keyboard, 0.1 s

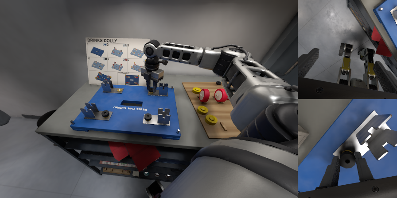R 15 332 456, 0 100 0, 77 0 -64, 31. L -327 149 80, 0 100 0, 83 0 56, 110. Base. Head -34 42. Camera 1257, 0 67 74, 100 0 0

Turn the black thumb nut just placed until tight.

R> e11 x30
